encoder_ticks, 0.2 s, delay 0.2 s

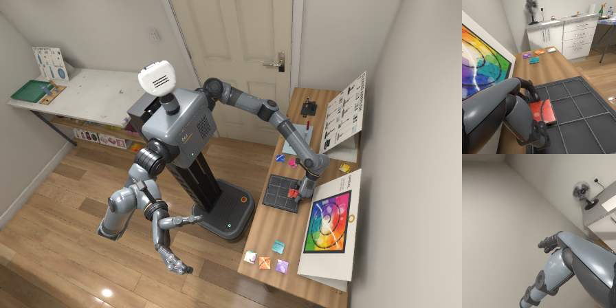R joints -15 63 62 137 -132 70 -54, 461 -399 563, 96 28 -3, 28 -96 -7, 96, tips 17 -13 122, 29 106 123, 6 107 125, -18 107 121. L joints 52 31 -54 63 101 -70 -38, 569 65 22, -43 -8 -90, -31 95 6, 26, tips 17 -17 108, 26 -74 109, 6 -45 63, -13 -42 57. Torso joints 731. Base. Camera 709 -417 1120, -42 42 -81, 85 49 -19
1877,2769,2754,3607,550,2843,1434,96,17,-13,122,29,106,123,6,107,125,-18,107,121,2636,2403,1438,2761,3194,1252,1618,26,17,-17,108,26,-74,109,6,-45,63,-13,-42,57,731,0,0,2048

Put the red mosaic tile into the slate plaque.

1877,2769,2753,3607,550,2842,1434,96,17,-13,122,29,106,124,6,107,125,-18,107,121,2634,2388,1438,2735,3190,1256,1601,11,18,-19,108,26,-72,109,6,-45,63,-13,-43,57,731,0,0,2048
